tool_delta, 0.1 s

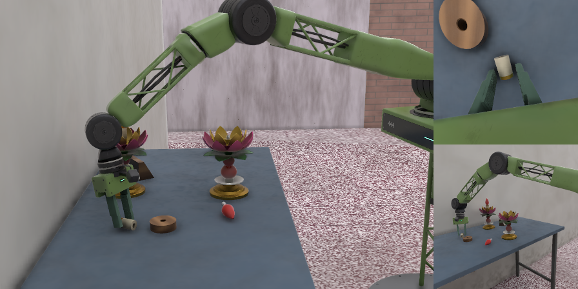R -244 560 1323, 17 98 -9, -47 0 -89, 38. Base. Camera 1333, -1 26 97, 100 2 0

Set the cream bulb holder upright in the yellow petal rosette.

R500500508 B500500500
